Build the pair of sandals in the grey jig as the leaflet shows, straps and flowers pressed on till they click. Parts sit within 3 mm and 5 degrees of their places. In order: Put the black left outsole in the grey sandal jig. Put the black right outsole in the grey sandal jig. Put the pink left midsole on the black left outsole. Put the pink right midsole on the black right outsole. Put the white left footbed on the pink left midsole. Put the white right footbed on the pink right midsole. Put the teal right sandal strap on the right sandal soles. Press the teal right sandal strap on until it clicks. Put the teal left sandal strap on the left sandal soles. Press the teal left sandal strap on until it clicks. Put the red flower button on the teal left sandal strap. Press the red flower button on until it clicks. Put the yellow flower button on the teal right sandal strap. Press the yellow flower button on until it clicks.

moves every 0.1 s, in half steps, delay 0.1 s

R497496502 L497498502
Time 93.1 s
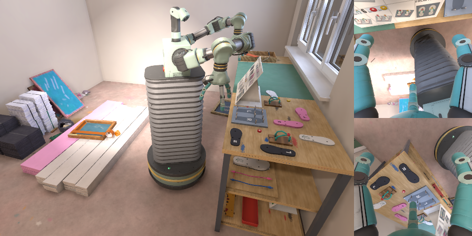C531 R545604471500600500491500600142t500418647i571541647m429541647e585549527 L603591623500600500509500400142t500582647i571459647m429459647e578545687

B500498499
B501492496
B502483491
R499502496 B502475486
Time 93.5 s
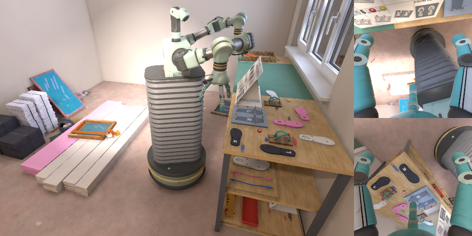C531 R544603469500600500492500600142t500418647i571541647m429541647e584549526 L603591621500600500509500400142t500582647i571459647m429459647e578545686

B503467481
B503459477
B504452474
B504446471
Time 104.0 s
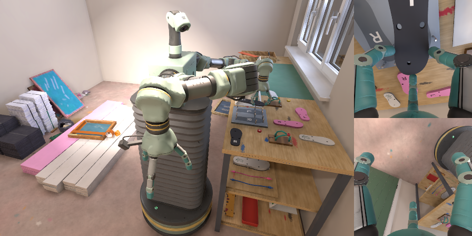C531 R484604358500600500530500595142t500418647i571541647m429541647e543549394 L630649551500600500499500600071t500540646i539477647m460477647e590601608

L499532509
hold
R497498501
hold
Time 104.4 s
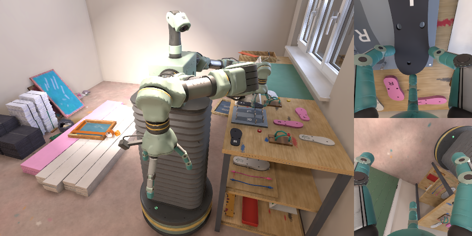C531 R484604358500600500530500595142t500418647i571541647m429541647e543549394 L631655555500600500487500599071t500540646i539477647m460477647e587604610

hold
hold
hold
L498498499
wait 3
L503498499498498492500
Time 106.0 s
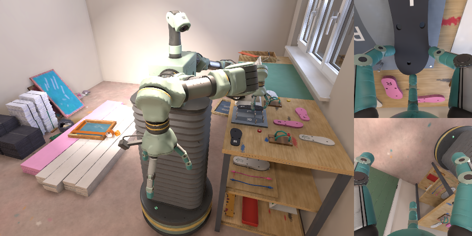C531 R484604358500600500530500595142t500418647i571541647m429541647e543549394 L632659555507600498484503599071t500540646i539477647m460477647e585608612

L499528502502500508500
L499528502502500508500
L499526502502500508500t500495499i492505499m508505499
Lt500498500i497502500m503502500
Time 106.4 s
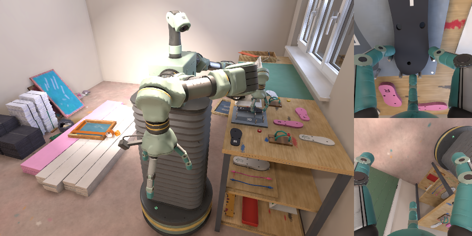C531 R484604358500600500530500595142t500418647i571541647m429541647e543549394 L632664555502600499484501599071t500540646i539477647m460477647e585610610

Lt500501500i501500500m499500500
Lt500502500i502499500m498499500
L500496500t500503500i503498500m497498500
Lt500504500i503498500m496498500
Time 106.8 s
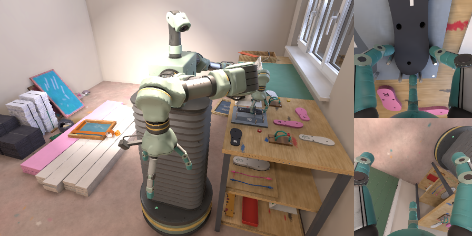C531 R484604358500600500530500595142t500418647i571541647m429541647e543549394 L631666555501600500484501599076t500543647i541476647m459476647e586611609

Lt500509500i506497500m494497500
Lt500508500i503498500m497498500
Lm499499500
hold
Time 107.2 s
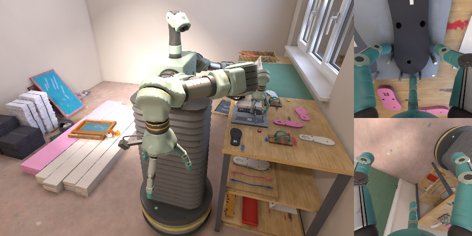C531 R484604358500600500530500595142t500418647i571541647m429541647e543549394 L632666555501600500484501599088t500551647i545474647m454474647e586611609

L497486501
L497466501
L494436499500504500500t500502500i502499500m499499500
L491406495500510500500
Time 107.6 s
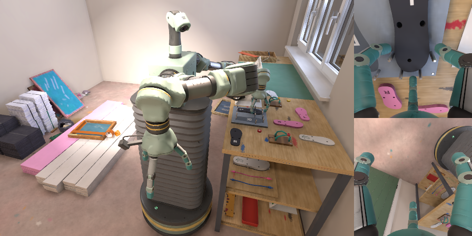C531 R484604358500600500530500595142t500418647i571541647m429541647e543549394 L632663555501600500484501599089t500552647i545474647m454474647e586610609

L479400478502530501500
L460418457502556501500
L444448438502578501500
L435474430500590500500
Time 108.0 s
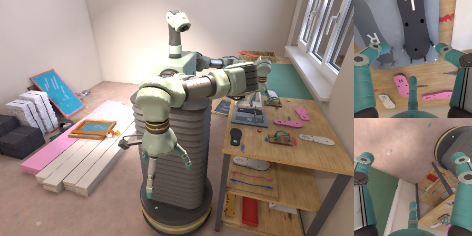C531 R484604358500600500530500595142t500418647i571541647m429541647e543549394 L628649551501600500504500600092t500554647i547473647m453473647e589601609

L432490426499594502500
L434496427500594500500
L434498427500594500500
L434498427500594500500
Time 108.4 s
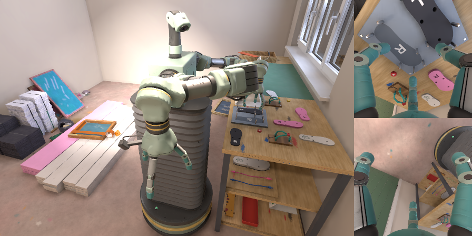C531 R484604358500600500530500595142t500418647i571541647m429541647e543549394 L617647538501600500554500584092t500554647i547473647m453473647e593599605

L434498427499594502500
L434498427499594502500
L434498427500594500500
L434498427500594500500
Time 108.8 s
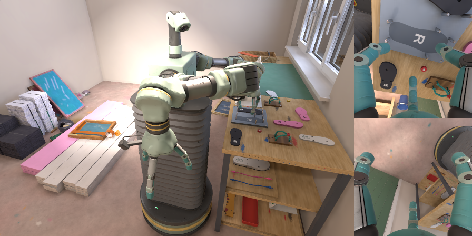C531 R484604358500600500530500595142t500418647i571541647m429541647e543549394 L607647526500600500590500544092t500554647i547473647m453473647e597597597

L434498427500594500500
L434498427500594500500
L434498427500594500500
L434498427500594500500
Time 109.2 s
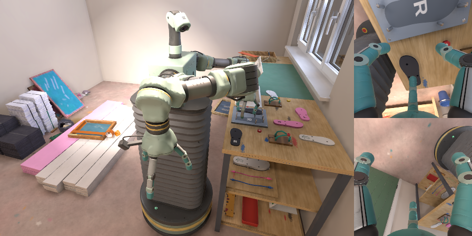C531 R484604357500600500530500595142t500418647i571541647m429541647e543549394 L596647514500600500600500491092t500554647i547473647m453473647e602595585

L436504428500592500500
L437516434499588502500
L451530449499570502500
L469540470499542502500
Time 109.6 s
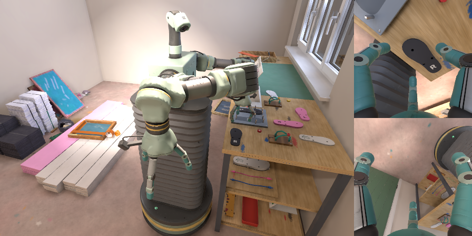C531 R484604357500600500530500595142t500418647i571541647m429541647e543549394 L586649501500600500581500442092t500554647i547473647m453473647e606593570

L487538490
L496524500498504499500
hold
hold
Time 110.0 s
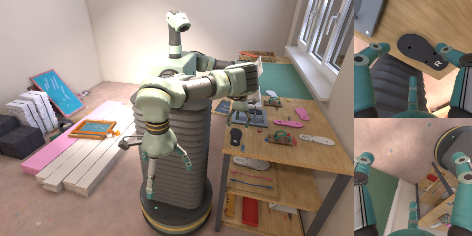C531 R484604358500600500530500595142t500418647i571541647m429541647e543549394 L583654499500600500573500432092t500554647i547473647m453473647e606596565

L499498502
hold
hold
hold
hold
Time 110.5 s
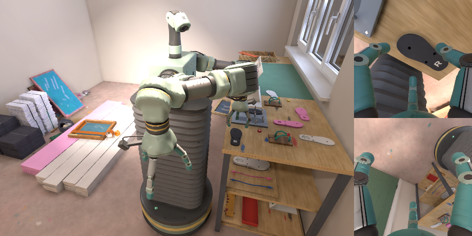C531 R484604357500600500530500595142t500418647i571541647m429541647e543549394 L583655499500600500573500432092t500554647i547473647m453473647e606596565

L500498504
hold
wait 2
L499512502
L499528502
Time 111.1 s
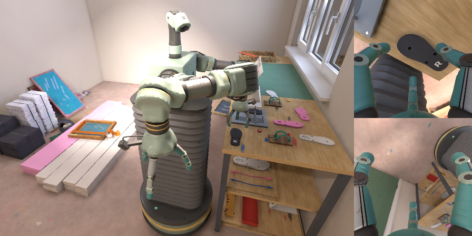C531 R484604357500600500530500595142t500418647i571541647m429541647e543549394 L583655499500600500573500432092t500554647i547473647m453473647e606596565

L499548502
L500558504e489546503
L498560503
L498554503
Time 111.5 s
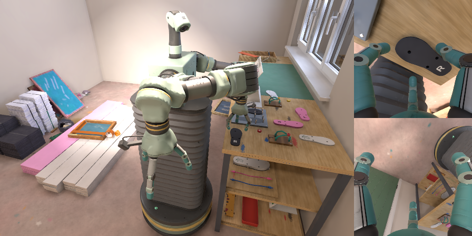C531 R484604357500600500530500595142t500418647i571541647m429541647e543549394 L583661499500600500573500432092t500554647i547473647m453473647e605600566

L499544502500500500500
L499536502t500496500i497502500m503502500
L499518502t500488500i490506500m510506500
L499504502t500488500
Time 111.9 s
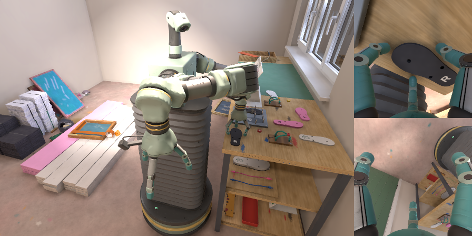C531 R484604357500600500530500595142t500418647i571541647m429541647e543549394 L583669499500600500573500432091t500553647i547473647m454473647e603606566

Lt500488500m511506500
Lt500495500i489506500m510506500
Lt500499500i498501500m502501500
Lt500496499i494504499m506504499
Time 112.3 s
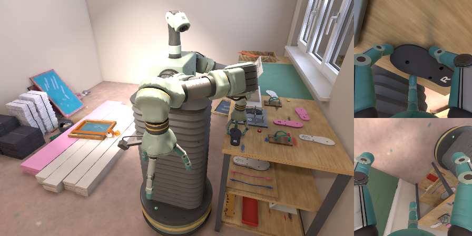C531 R484604357500600500530500595142t500418647i571541647m429541647e543549394 L583669499500600500573501432076t500541647i541476647m458475647e603606566

Lt500493498i490506498m510507498
Lt500492498i489507498m512508498
hold
Lm511507499
hold
Lm510507499
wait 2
L498492503
L498480503
L499460502
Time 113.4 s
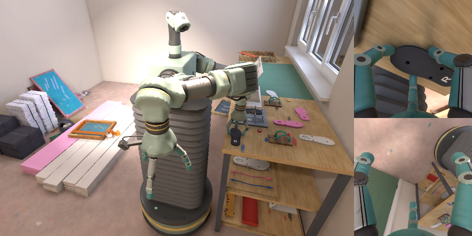C531 R484604357500600500530500595142t500418647i571541647m429541647e543549394 L583669499500600500573500432072t500540646i540477646m459477646e603606566

L501438503
L502412504498504499500
L509394512500512500500
L529400525500536500500
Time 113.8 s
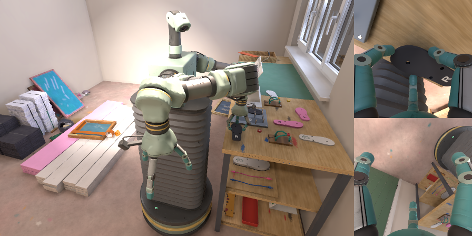C531 R484604357500600500530500595142t500418647i571541647m429541647e543549394 L584659499500600500573500431072t500540646i539477646m459478646e604601566

L552422541500562500500m511505499
L568456553500582500500
L579478559500590500500
L579492562500592500500
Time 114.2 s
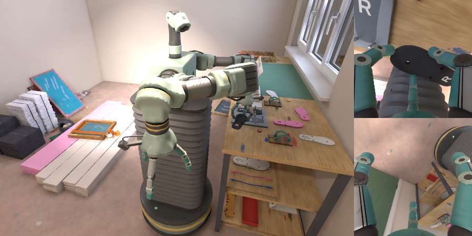C531 R484604357500600500530500595142t500418647i571541647m429541647e543549394 L592647505500600500545500411072t500540646i540477646m460477646e606588573

L580496560500592500500
L579498559500592500500
L579498559500592500500
L579498559500594500500
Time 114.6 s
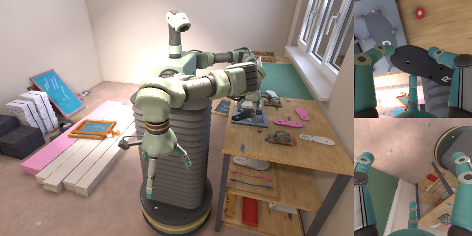C531 R484604358500600500530500595142t500418647i571541647m429541647e543549394 L606647515500600500495500400072t500540646i540478646m460477647e604580584

L579500559500592500500
L573512556500588500500
L565526551501578498500
L544540536499554497500
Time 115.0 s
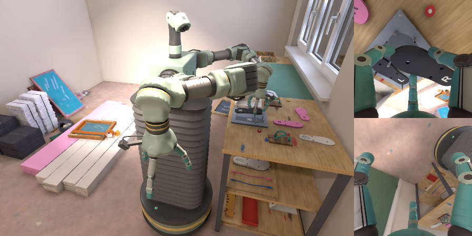C531 R484604358500600500530500595142t500418647i571541647m429541647e543549394 L619648524499600500446500416072t500540646i540478646m460477647e601576591

L524542519
L505532508
L499516502500502500500
hold
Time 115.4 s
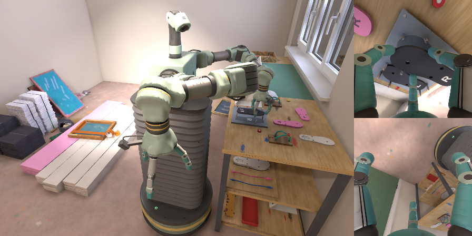C531 R484604358500600500530500595142t500418647i571541647m429541647e543549394 L623655528500600500432500427072t500540646i540478646m460477647e601578593

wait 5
L497496501
hold
hold
L498498499497504493500
L498500496496506488500
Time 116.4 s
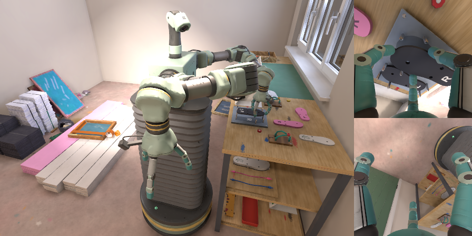C531 R484604358500600500530500595142t500418647i571541647m429541647e543549394 L623655528500600500432500427072t500540646i540478646m460477647e601579592

L498508496497506486500
L498514499496504491500
L495518501
L493518503499500502500
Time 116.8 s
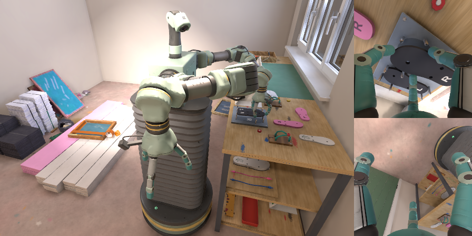C531 R484604358500600500530500595142t500418647i571541647m429541647e543549394 L623656527506600498430503429072t500540646i540478646m460477647e600580594

L493520503502500504500
L496524502503500507500
L499526502503500507500
L499528502502500508500
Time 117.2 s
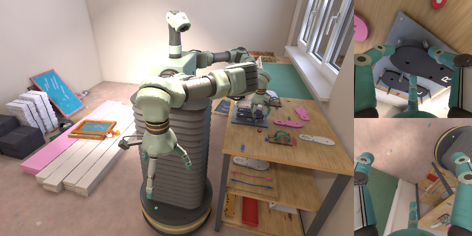C531 R484604358500600500530500595142t500418647i571541647m429541647e543549394 L622660527505600498430502429072t500540646i540478646m460477647e600582593

L499528502
L499526502501500505500t500495499i493504500m508503499
Lt500498500i498501500m503501500
L499506502501500503500t500501500i501500500m499500500
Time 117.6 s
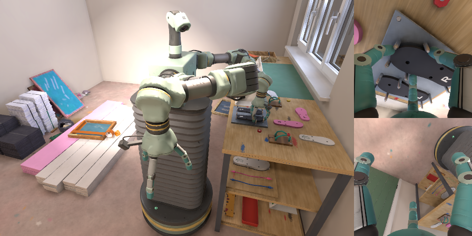C531 R484604358500600500530500595142t500418647i571541647m429541647e543549394 L622665527501600499430500429072t500540646i540478646m460477647e601585591

Lt500502500i501499500m498499500
Lt500503500i502498500m497499500
Lt500504500i503498500m496498500
Lt500510500i506496500m494497500
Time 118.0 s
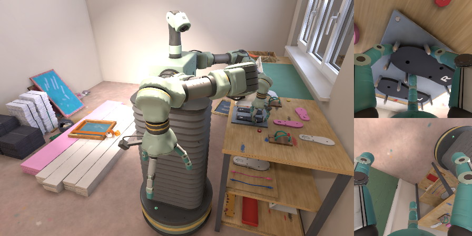C531 R484604358500600500530500595142t500418647i571541647m429541647e543549394 L622666527500600500429500429076t500542646i542477646m458476647e601585591

Li503498500m497498500
hold
hold
L497480501
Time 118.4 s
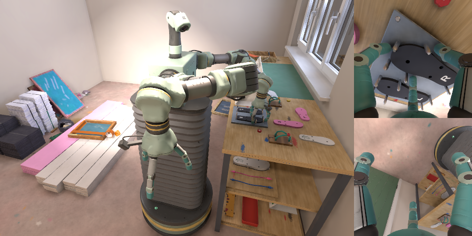C531 R484604358500600500530500595142t500418647i571541647m429541647e543549394 L622666527500600500429500429089t500552646i546474646m454473647e601585591

L497460501
L495430501
L486410503
L460408511
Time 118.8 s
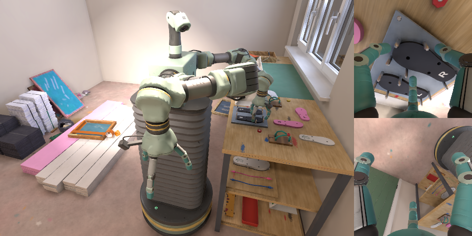C531 R484604358500600500530500595142t500418647i571541647m429541647e543549394 L622661527500600500430500429089t500552646i546474646m454473647e601582592

L429422517
L400450526
L386474529
L384490530
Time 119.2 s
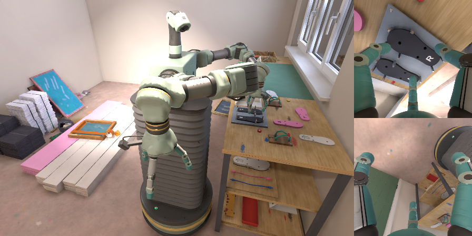C531 R484604357500600500530500595142t500418647i571541647m429541647e543549394 L613648529500600500429500429089t500552646i546474646m454473647e599575597

L392496528
L412498521
L436500517
hold
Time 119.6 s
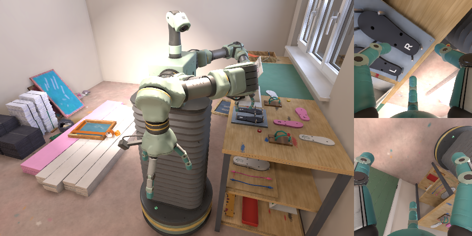C531 R484604358500600500530500595142t500418647i571541647m429541647e543549394 L595647533500600500430500429089t500552646i546474646m454473647e596575603

L482498506
hold
hold
L499498502
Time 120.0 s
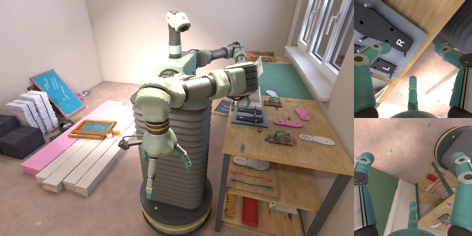C531 R484604358500600500530500595142t500418647i571541647m429541647e543549394 L591647534500600500430500429089t500552646i546474646m454473647e595575604

hold
B500502503
B502507513
B504515528
B506523543
B506530556
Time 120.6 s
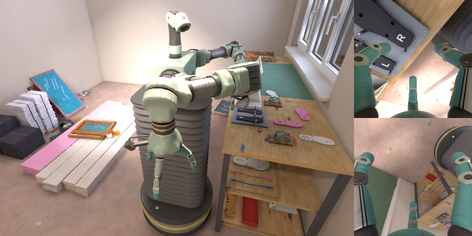C531 R490604359500600501527499596142t500418647i571541647m429541647e549549399 L591646540500600500432500427089t500552646i546474646m454473647e593575610

B507535566
B508539573
B508541576
B508541576
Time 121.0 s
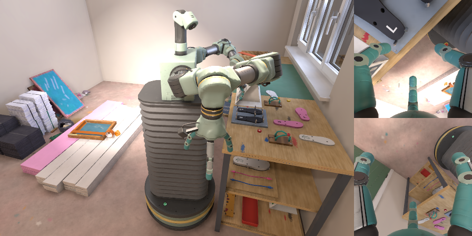C531 R525603375500600500509500600142t500418647i571541647m429541647e574548424 L591647571499600500447499416089t500552646i546474646m454473647e580576640

B508539574
B507536568
B506531558
L498496497502500499500 B505525546
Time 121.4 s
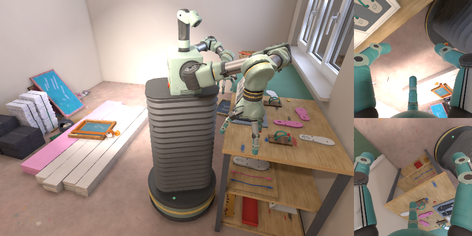C531 R560603401500600500488500599142t500418647i571541647m429541647e598549458 L583647606500600499465499406089t500552646i546474646m454473647e558575670

L497496495 B504517533
B502509518
B503504509
B506505514
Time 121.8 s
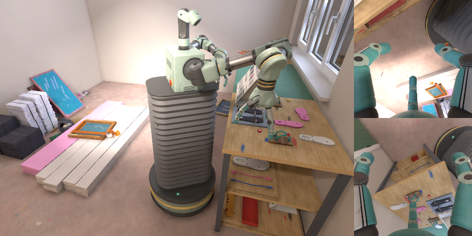C531 R574603416500600499478500598142t500418647i571541647m429541647e606549476 L577647622500600500475500403089t500552646i546474646m454473647e546575683

B511511529
B516518545
B522523557
B525527567
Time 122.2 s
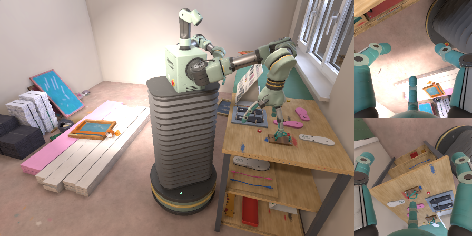C531 R587605424500600501471499596142t500418647i571541647m429541647e615549489 L574646630500600501482501402089t500552646i546474646m454473647e539575691

B527530573
B527532577
B527532577
B526530573
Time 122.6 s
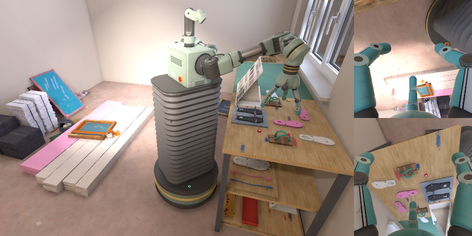C531 R618604460500600500452500588142t500418647i571541647m429541647e632549527 L564647659500600500503500400089t500552646i546474646m454473647e517575710

B524527566
B521522557
B516517545
B511512530
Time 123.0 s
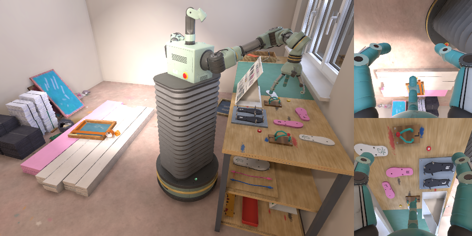C531 R639603498500600500436500577142t500418647i571541647m429541647e640549566 L548647683500600500522500402089t500552646i546474646m454473647e492575723

B505506514
hold
hold
hold
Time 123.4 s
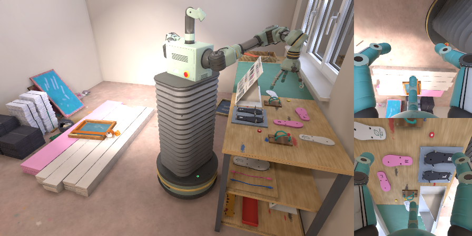C531 R644603509500600500432500573142t500418647i571541647m429541647e641549577 L542647688500600500527500404089t500552646i546474646m454473647e485575726

hold
hold
hold
hold
